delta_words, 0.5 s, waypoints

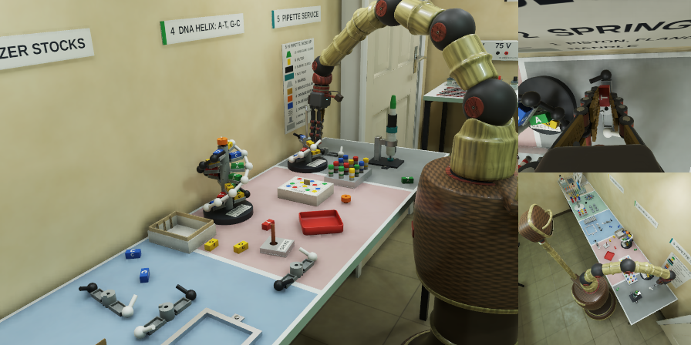R 205 533 1789, -10 99 -6, 55 11 83, 18. Base. Camera 603, -2 35 94, 100 5 0

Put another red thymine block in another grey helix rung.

R down 31 cw 1 tipright 1 close 6 B500500500
